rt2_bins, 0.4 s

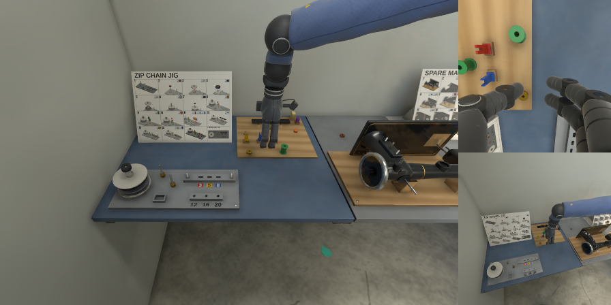R 724 -204 109, -1 1 -100, -99 15 1, 33, tips 0 -28 176, 15 27 178, -15 27 178. Base. Head -5 43. Camera 139 -13 596, 73 -6 -68, -9 -100 0

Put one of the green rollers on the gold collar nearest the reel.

0 145 71 105 127 127 137 200 128 128 128 128 128 128 128 128 128 128 128 128 128 128
